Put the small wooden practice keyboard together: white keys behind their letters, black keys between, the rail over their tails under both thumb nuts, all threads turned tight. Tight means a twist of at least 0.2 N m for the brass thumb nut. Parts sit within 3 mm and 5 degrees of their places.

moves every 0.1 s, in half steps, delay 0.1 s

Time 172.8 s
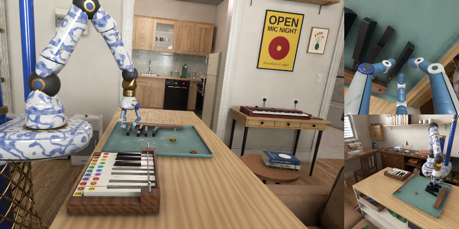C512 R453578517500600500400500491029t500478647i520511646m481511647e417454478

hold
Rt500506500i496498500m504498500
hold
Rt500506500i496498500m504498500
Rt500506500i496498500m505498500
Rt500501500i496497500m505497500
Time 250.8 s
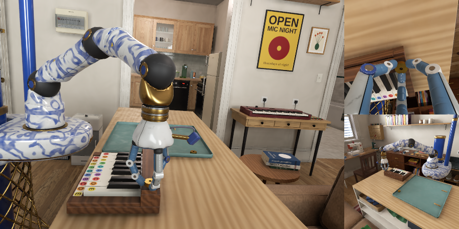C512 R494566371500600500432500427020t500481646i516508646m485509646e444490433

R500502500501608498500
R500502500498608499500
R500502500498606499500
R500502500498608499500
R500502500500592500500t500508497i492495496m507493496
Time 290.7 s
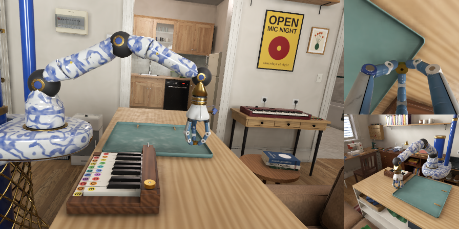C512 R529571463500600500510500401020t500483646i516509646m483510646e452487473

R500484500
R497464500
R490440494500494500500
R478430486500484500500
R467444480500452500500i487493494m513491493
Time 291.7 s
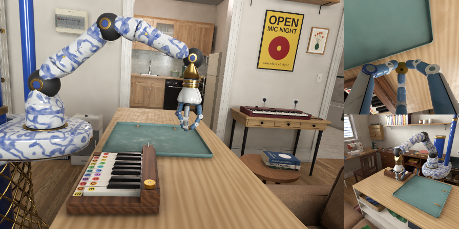C512 R519555457501600500579499438020t500483646i515509646m483509646e441473468

R470502482500398503500
R472502484499398502500
R473502482500398500500
R473500482502398501500
R472502484500398503500
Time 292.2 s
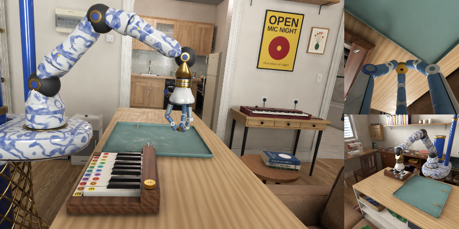C512 R512555452500600500598500517020t500483646i515509646m483509646e435467461

R472502484499398502500
R472502484499398502500
R470502482499398502500
R472502484502398501500
R472502484502398501500
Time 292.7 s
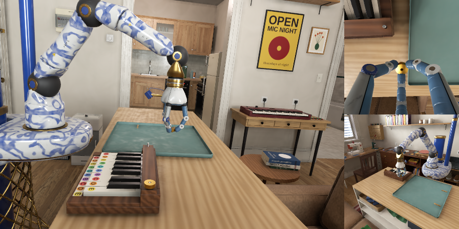C512 R504555447500600500536500593020t500483646i515509646m483509646e429464454

R472502481499398502500
R470502482499398502500
R472502484502400501500
R470502482500400500500
R466502478500400500500
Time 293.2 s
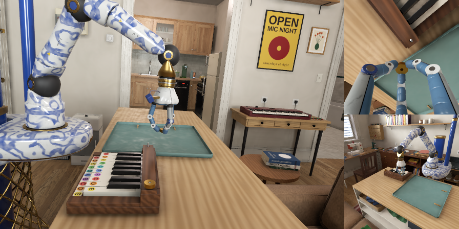C512 R497555443500600500446500584020t500483646i515509646m483509646e423461447

R458504475499406502500t499511495i487492493m516491491
R461510474499436502500
R469514481502470501500
R481512489502490501500
hold
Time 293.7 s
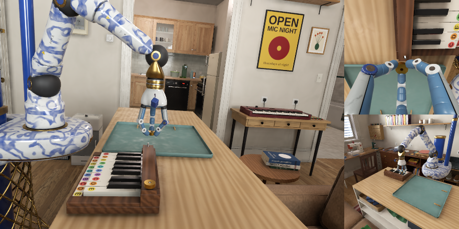C512 R488557437500600500409500541020t500483646i515509646m483510646e416459443

R500502500500500500500
hold
R500502500
R496506499
R494508498
R493510496
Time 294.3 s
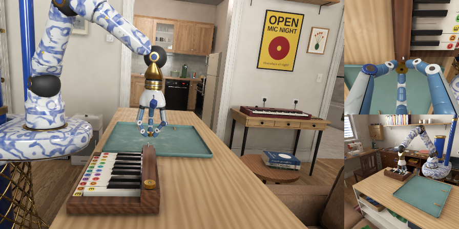C512 R487558436500600500409500541020t500483646i515509646m483510646e415458442

R495512496
R497512497
R500514500
R500514500
R500514500
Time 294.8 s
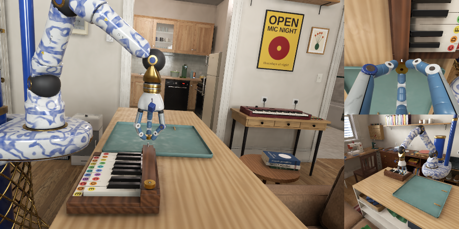C512 R486561436500600500409500541020t500483646i515509646m483510646e416459442

R500514500
R500514500
R499512502
R500510503
R499508504t499511495i486494493
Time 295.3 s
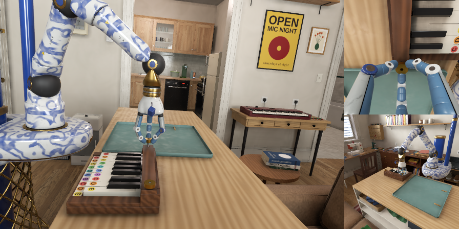C512 R486564436500600500409500541020t500483646i515509646m483510646e417460441

R499508504
R497510503
R500502500
R499502502500500500500
hold
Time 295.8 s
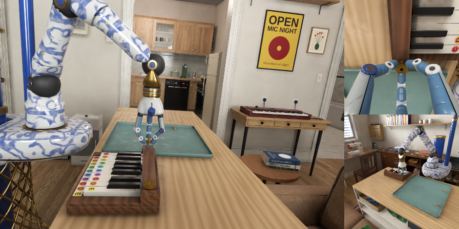C512 R486564436500600500409500541020t500483646i515509646m484509646e417460441

hold
hold
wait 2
R498504506
R498506509502500501500
hold
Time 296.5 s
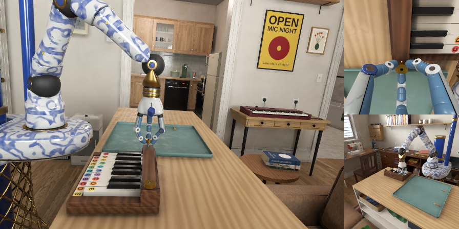C512 R486564436500600499409500541020t500483646i516509646m484509646e417460442

R502504501
R503506500
R503506500
R503504497
hold
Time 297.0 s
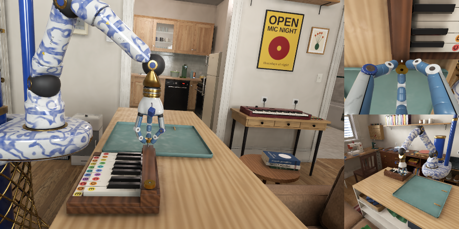C512 R486564437500600500409500541020t500483646i515509646m483510646e417460441

R501506496
hold
R498506496
hold
R495504496t499510495i488493494m516491492
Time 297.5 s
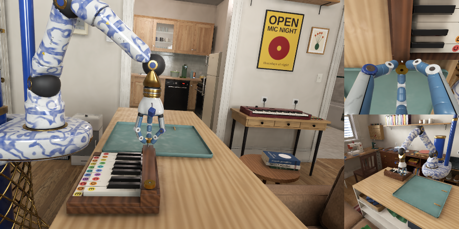C512 R486564437500600500409500541020t500483646i515510646m483510646e417460441

hold
R496506499
hold
R497504500
R497504503
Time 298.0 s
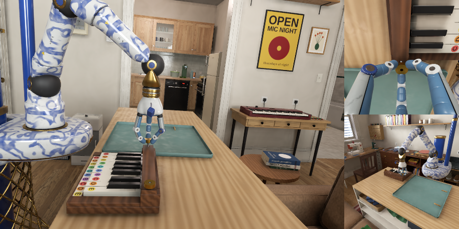C512 R486564436500600500409500541020t500483646i515509646m483509646e417460441

hold
R500506503
R500506503t499511495i488494494m517491491
R502504504t499511495
R503504503t499511495
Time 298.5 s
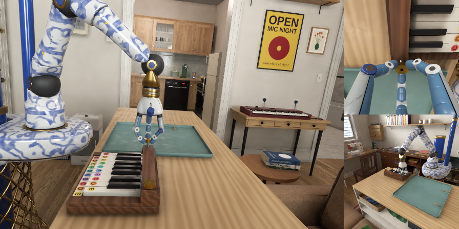C512 R485564437500600500409500541020t500483646i515509646m483510646e417459441

R504506501t499510495
R503506497t499510496m515491492
R501506496t499510496
R500510497t499510496
R500514497t499510496
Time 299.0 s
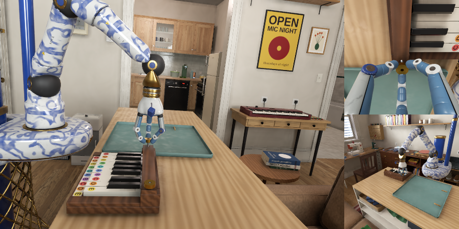C512 R486564437500600500409500541020t500484646i515510646m483510646e417460441

R501502498t499510496
Rt499509496
Rt499510495
Rt499510495
Rt499510495m516490491
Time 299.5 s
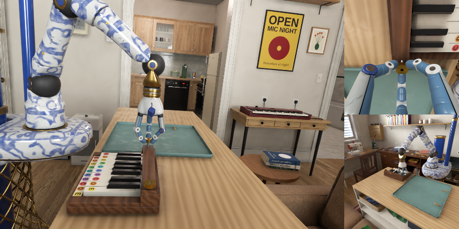C512 R486564437500600500409500541020t500484646i515509646m483510646e417460441

Rt499510495
R498504499t499510495
R497504497t499510496
Rt499510496
R500504500t499510496
R503506500t499510495m516491492
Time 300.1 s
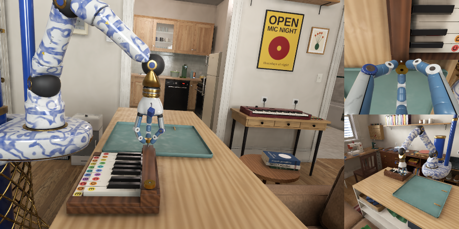C512 R486564437500600500409500541020t500483646i515509646m483510646e417460441

Rt499510495
R503504497t499510495
R504504495t499510496
Rt499510496
R503504497t499510496
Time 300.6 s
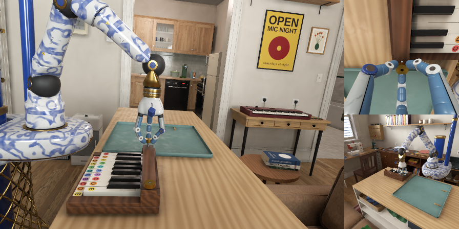C512 R486564436499600500409499541020t500484646i515509646m483510646e417460441

R501504496t499510495
Rt499510495
R500506494t499510495
Rt499510495
R498504496t499510495m516490491
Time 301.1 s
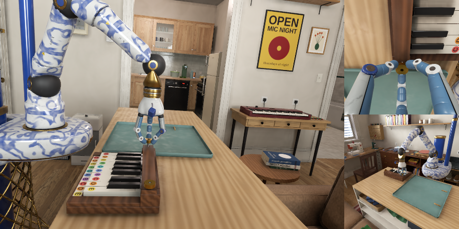C512 R486564436499600500409499541020t500484646i515509646m483510646e417460441

Rt499510495i488494494
R497502497t499510495
R497502497t499510495
R496502499t499510495
R496502499t499510495
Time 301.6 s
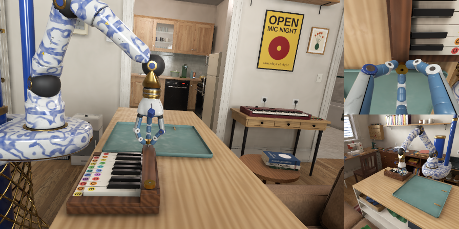C512 R486564435500600500409500541020t500483646i515510646m483510646e417460441

R494502500t499510495
Rt499510495i489495495
R494502500t499511495m517492491
R496502502t499511495
R495502503t499511495
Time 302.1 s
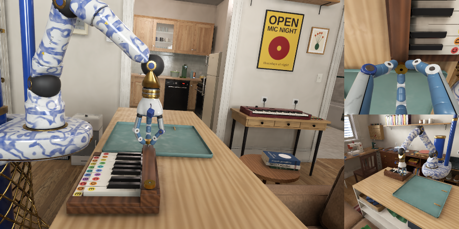C512 R486564435500600500409500541020t500482646i515509646m483509646e417460441

R497502500t499511495m518492491
Rt499512495
Rt499512495m517492491
Rt499512495
Rt499512495
Rt499512495
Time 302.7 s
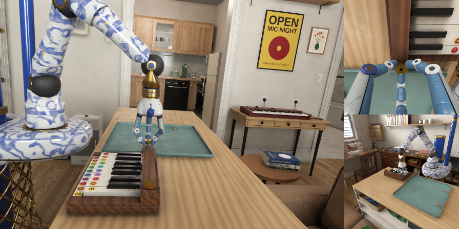C512 R486564436500600500409500541020t500482646i515509646m483509646e417460441

R494502500t499512495
Rt499512495i489495495
R497504500499500502500t499512495
R497510500t499512494
R497514500t499512495m517493492
R497514500t499512495
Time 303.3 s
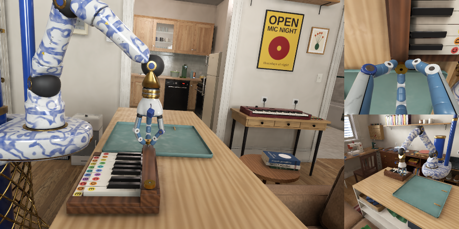C512 R486565436500600499409500541020t500482647i515508646m483509646e417460441

R496514499t499512495
Rt499512495
R500502500500500500500t499512494
R497502500t499512494
Rt499512495i489496495m516492492
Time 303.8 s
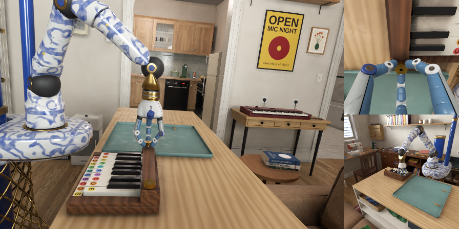C512 R486566436500600499409500541020t500482647i515508646m483509646e418460441

Rt499512495
Rt499512495
Rt499512495
R496502499500502500500t499512495
R494502500502512501500t499512495
R496504502502528501500t499512495
R496504502502560501500t499513494m517492491
R497502500500590500500t499513494
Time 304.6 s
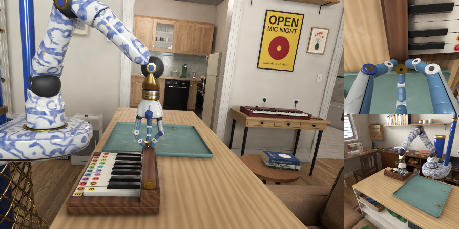C512 R486566436500600500413500549020t500482647i515508646m483509646e417460441

R497502500500606500500t499513494m516492492
R497502500500608500500t499512494
R496502499500608500500t499512494
R497502500500608500500t499512495
R497502500500610500500t499511495
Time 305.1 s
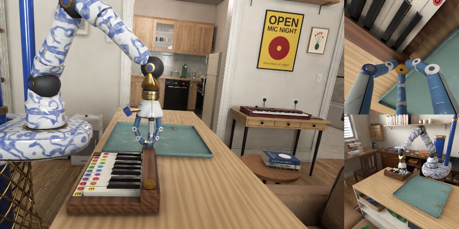C512 R486566436500600500484500599020t500483646i515508646m483510646e419459447

R497502500500610500500t499511495
R497502500500610500500t499511495
R497502500500610500500t499511495m515490491
R497502500501610498500t499510495
R498502499501608498500t499510495i488495494
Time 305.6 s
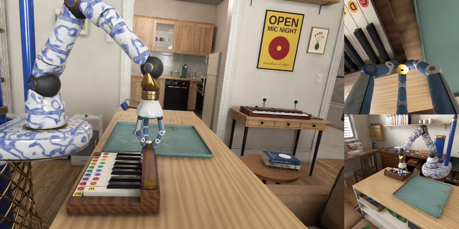C512 R485566436500600500574500567020t500484646i516509646m484511646e421458453

R498502499500608500500t499510495
R498502499500610500500t499510496i487495494m515489492
R498502499500610500500t499509496m514488492
R497502497500610500500t499509496m515487491
R497502497500608500500t499510495
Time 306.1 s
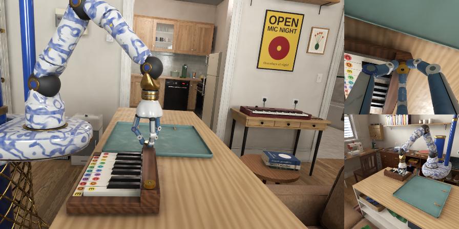C512 R485566436501600500597499475020t500484646i517509646m485511646e422458459

R497502497500610500500
R497504497500610500500t499510495i485496493m514488491
R495504496500610500500
R495502496500610500500
R495502496500612500500t499511495i484498494m514487491
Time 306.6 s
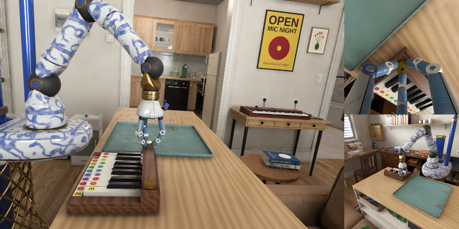C512 R486566437500600500542500409020t500483646i518509646m486511645e424459464

R494504498500610500500
R496504499500610500500
R494504498499608502500t499512495m512489492
R494502498499608502500
R496504499500610500500
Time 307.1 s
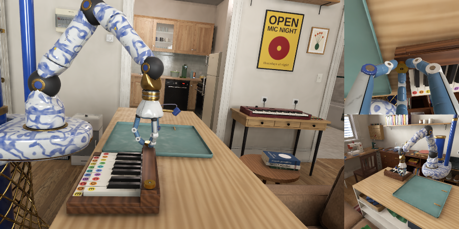C512 R486566436500600500439500421020t500482647i517508646m485509645e427460470

R496504499500612500500
R494504500499610502500
R494504500499606502500t499511495i490498496m510492494
R494504500500568500500t500504498i496500498m505497498
Rt500499500i501500500m501501500
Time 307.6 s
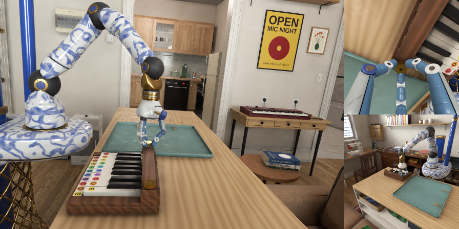C512 R486566436500600500400500506020t500481647i516508646m484508645e430463478

R497504500502496501500t500499500i502501500m500501500
R497504500500476503500t500499500i502502500m499502500
R497504500499444502500t500499499i502502500
R499502502500412500500t500498499i503502500m497502499
R500502500500396500500t500499499i502501500m498501500
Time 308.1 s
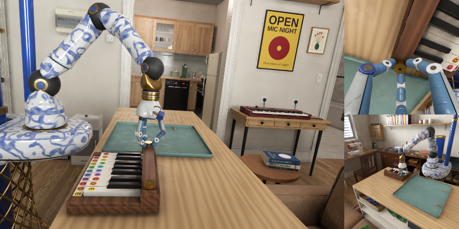C512 R485567436499600500400499498026t500477648i518509646m482509646e430463477

R500502500500392500500m499500500
R500502500500392500500t500499500
R500502500502392501500i501501500m500501500
R500502500502392501500i501502501m499502501
R500502500500392500500t500501500
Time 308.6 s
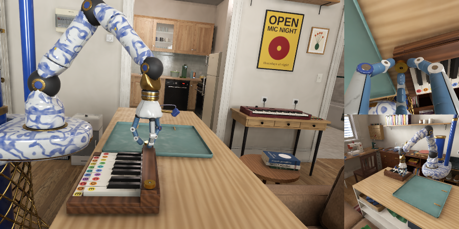C512 R485567436500600500446499416030t500475647i520510646m481510646e427460470

R497502500500394500500
R497504500500394500500
R500504500500392500500
R500502500500392500500
R500502500500392500500
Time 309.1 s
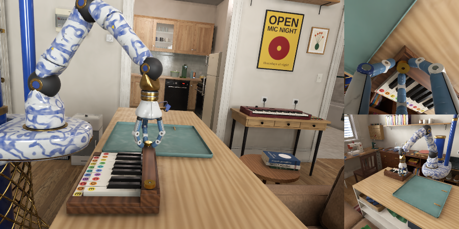C512 R485567436501600499540499408032t500476647i521512647m480512647e424458464

R497502500500392503500
R498502499500392503500
R500502500500392500500
R500504500500392500500
R497504500500392500500
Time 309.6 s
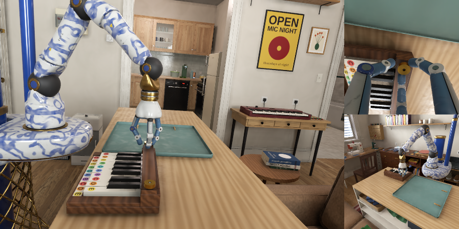C512 R485567436501600500599500483032t500476647i521512647m480512647e422458458

R500502500500394500500
R500502500500394500500
R499504502500392503500
R499504502499392502500
R499504502500392500500
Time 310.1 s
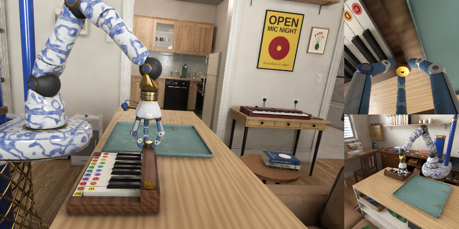C512 R485567436500600500569500573033t500476647i521512647m478511647e420458453

R499504502500392500500m502502500
R499504502500392503500m503502500
R497504500499392502500m503502500
R497504500500392500500
R497504500500392500500t500501500i498499500
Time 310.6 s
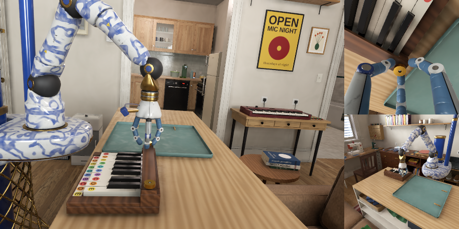C512 R485567436500600500477500597032t500476647i521512647m478511647e419459447

R500504500499390502500t500504499i495497498m504498498
R500504500499396502500t500507498i492495497m507495497
R500504500502430501500t500501500i499500500m500499500
Ri502502501
R499504504500496500500t500501500m497500502
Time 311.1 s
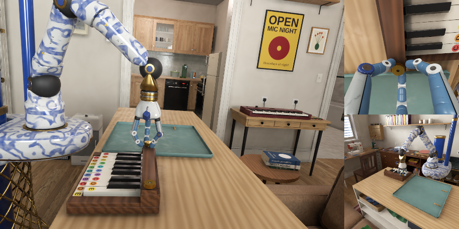C512 R484567435499600500410500544025t500477647i515509645m483511645e417460441

R499504504500500500500i502501501m498500501
hold
R502504504i499499500m503499499
R506500505i496497500m505497500
R510498506501502498500
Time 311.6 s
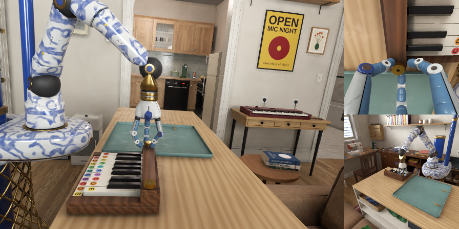C512 R484567436500600500409500541029t500476647i519511647m481511647e417460441

R509498505501506498500t500501499i496497500m504497500
R503500503500510500500i499500500m505497500
R502502501500520500500t500501500i498499499m502499499
R500502500500534500500t500506498i492496496m506496496
R501502498500562500500t500509497i486493494m511493494
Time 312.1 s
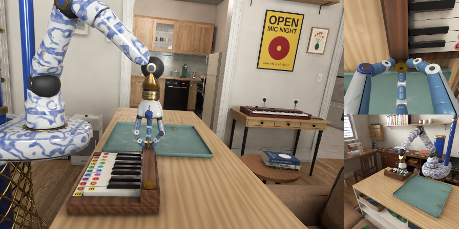C512 R486566437500600500413500549024t500477647i518510648m486509648e418460442

R501502498500590500500i488494495m509494495
R500502500500602500500t500508497i487494494m511493494
R500502500500606500500t500509496i486494493m512491493
R500502500500608500500t500510496i485493492m513490492
R498502499500606500500t500511495i484492491m515490491
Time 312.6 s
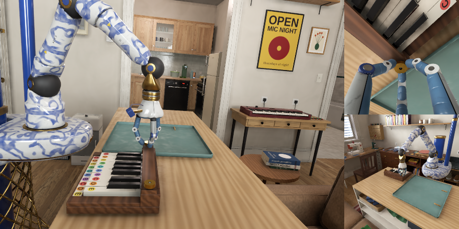C512 R486566437500600500472500596021t500479646i516508647m486509647e419459447

R498500499500606500500
R498500499500606500500
R497500497500608500500i485493492
R496502499500606500500
R497502500500608500500
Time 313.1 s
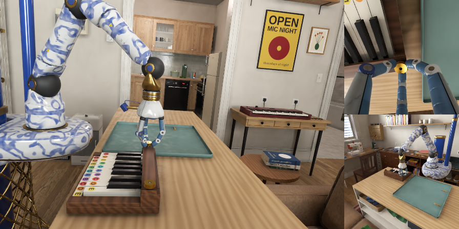C512 R486566437500600500563500577020t500480646i516508647m486509647e421458452

R497502500500606500500
R497502500500606500500
R496500502501606498500
R496502502501606498500
R497502500502608501500
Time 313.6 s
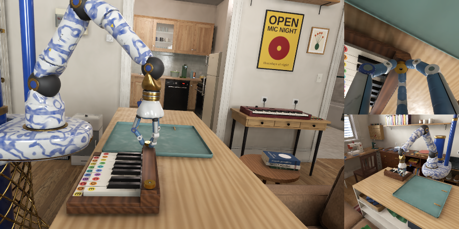C512 R486567436501600500600499491020t500480646i515509647m486510647e423458458

R499502502502608501500i484492492m514488491
R497502503500606500500
R497502503500606500500
R499502502500606500500
R499502502500606500500
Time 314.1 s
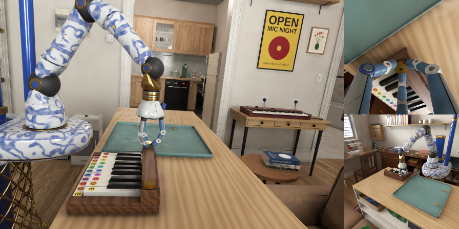C512 R486567436500600500548500412020t500480645i516509647m486510647e425459464

R500502503501606498500
R500502503501606498500
R500502503500608500500
R500502503500608500500
R502502501500606500500
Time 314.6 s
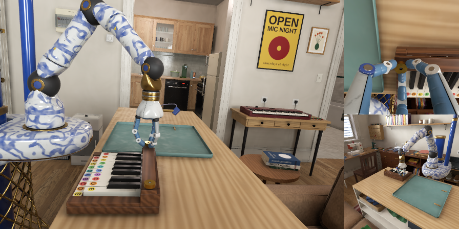C512 R486567436500600500463500407020t500480646i515509647m486509647e427460470

R502502501500606500500
R502502501500606500500
R502502501500606500500
R502502501500602500500t500508497i487494494m512491493
R501502498498568499500t500503499i495498498m505496498
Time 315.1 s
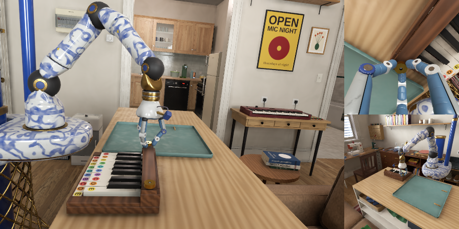C512 R486567436500600500402500479020t500480646i515509647m486509647e430463477

R501502498t500499500i501500500m499500500
R501502498500494500500t500499500i501501500m499500500
R501504498500474500500t500498500i501501500m499500500
R500504500500442500500t500498500i502501500m499500500
R500504500500412500500t500497499i502501499m498501499
